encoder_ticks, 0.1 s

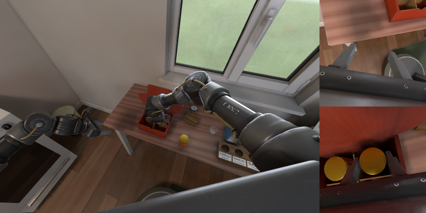R joints 78 -1 -126 72 -65 -34 23, 597 -134 68, 48 -31 -82, -53 -85 0, 55. L joints 42 47 -51 104 -61 -20 -113, 532 227 156, 33 -48 -82, -82 -57 0, 74. Torso joints 852. Base. Camera 126 -14 764, 63 -12 -77, -19 -98 0
2930,2032,610,2869,1304,1656,2314,55,2525,2587,1471,3234,1358,1825,762,74,852,0,0,2048

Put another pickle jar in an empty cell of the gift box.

2912,2036,620,2854,1310,1641,2295,50,2525,2587,1471,3235,1358,1826,762,74,852,0,0,2048
